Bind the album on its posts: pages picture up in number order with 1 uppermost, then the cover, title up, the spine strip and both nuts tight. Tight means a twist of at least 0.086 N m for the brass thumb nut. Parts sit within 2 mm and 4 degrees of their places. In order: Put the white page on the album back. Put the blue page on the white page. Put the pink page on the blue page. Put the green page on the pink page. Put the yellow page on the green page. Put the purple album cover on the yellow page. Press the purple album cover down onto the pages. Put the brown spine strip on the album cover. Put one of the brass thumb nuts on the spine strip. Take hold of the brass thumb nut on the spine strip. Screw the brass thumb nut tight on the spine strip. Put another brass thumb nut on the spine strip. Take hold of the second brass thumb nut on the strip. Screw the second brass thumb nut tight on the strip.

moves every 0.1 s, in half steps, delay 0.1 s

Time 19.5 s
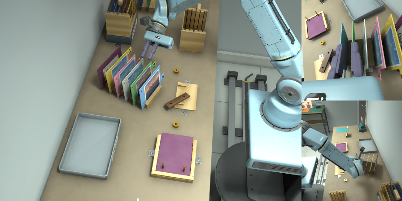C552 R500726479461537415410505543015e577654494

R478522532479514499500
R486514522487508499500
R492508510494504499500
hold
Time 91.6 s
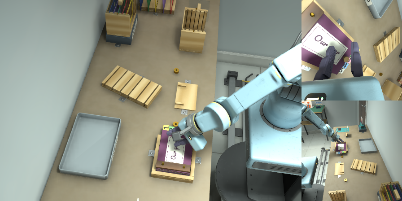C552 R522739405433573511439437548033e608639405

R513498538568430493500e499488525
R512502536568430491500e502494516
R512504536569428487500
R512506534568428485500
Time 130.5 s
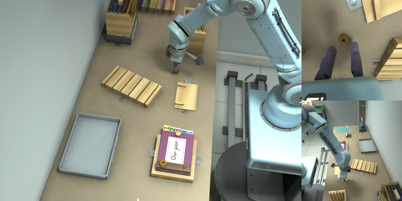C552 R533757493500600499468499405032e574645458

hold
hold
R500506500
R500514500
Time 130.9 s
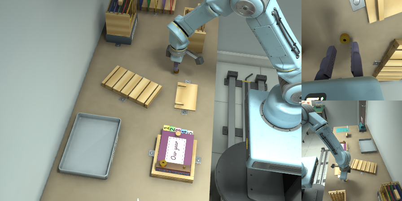C552 R533757493500600500470500405032e574645459

R500524502
R500526502
R501524504
R501520504
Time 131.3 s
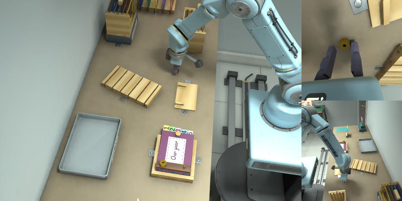C552 R533762493500600500470500405032e571647460

R501512504
R500506502
hold
hold
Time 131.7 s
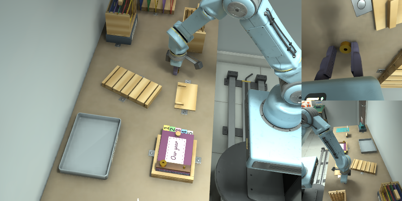C552 R533764494500600500470500405032e569648462

R500500500500500500468
hold
hold
hold
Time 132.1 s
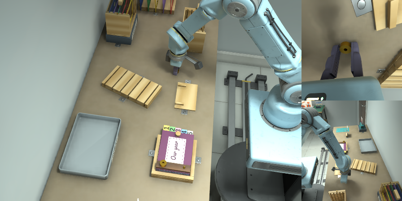C552 R533764494500600500470500405020e569648462

hold
hold
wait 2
R502492498500498500500
R500482492500492500500
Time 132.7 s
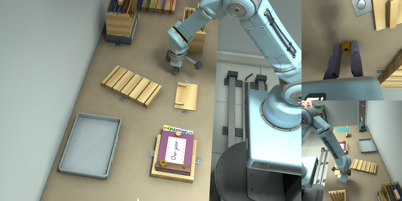C552 R533764494500600500470500405019e569648462

R501472475500476500500
R498464455500456500500
R499462433500430500500
R499466414500410500500
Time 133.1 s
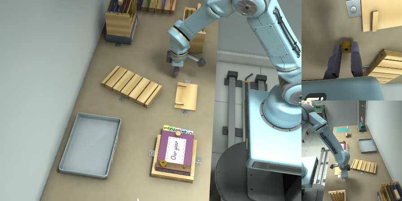C552 R533757487500600500495500400019e574644459

R501470405500402500500
R500474402498400500500
R500476400498398498500
R500478402500398500500e523486474
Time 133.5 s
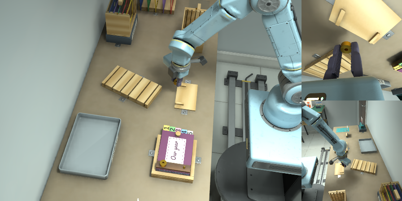C552 R533751466500600500566500425019e583638454

R498480402500398500500e519490475
R500482400500398500500e514494480
R498486400498396500500e509496484
R500488402498398498500
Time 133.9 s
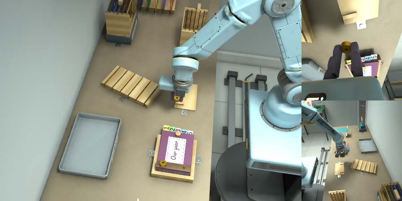C552 R533747444500600500600500493019e588636449

R500490402500398498500
R500492400500398500500
R498494400498398500500
R498496402498398498500
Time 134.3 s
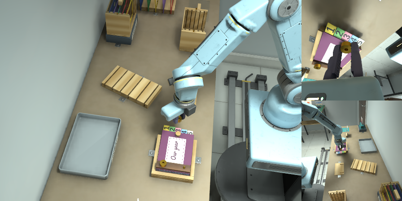C552 R534744422500600500575500566019e587636445

R500498402498396500500
R500500402498398500500
R499504404500402500500
R500508408500406500500e464528469
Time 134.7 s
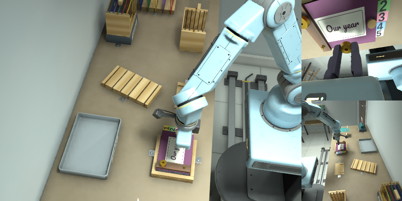C552 R534744400500600500506500600019e581640441

R500512426500422500500e469526472
R500516447500442500500e468526485
R499516469498468498500e471520498
R499512488498488498500e480512504
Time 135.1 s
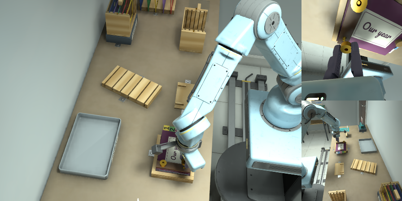C552 R534747385500600500454500589019e574646436

R500506498500496500500e491506504
R500502500
hold
hold
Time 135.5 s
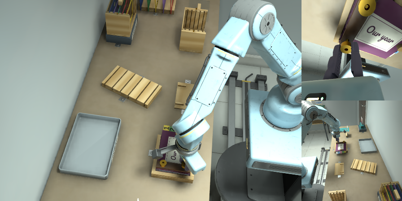C552 R533748384500600500451500587019e571647436

R502504500
R502508500
R500510502
R500510502
R500508500
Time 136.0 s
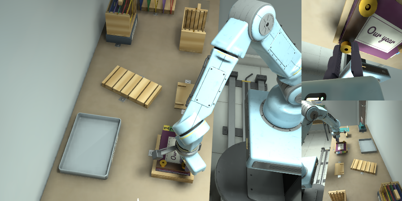C552 R534749384500600500452500587019e570648436

R500508500
hold
R500502500500504500500
R502502500500528500500
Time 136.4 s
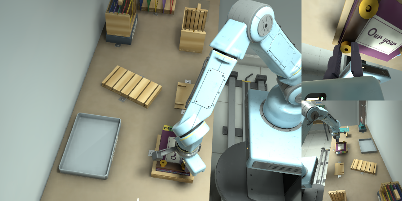C552 R534751385500600500452500588019e570648436

R504502501500556500500
R508502500500584500500
R508502500500602500500
R510502498500610500500
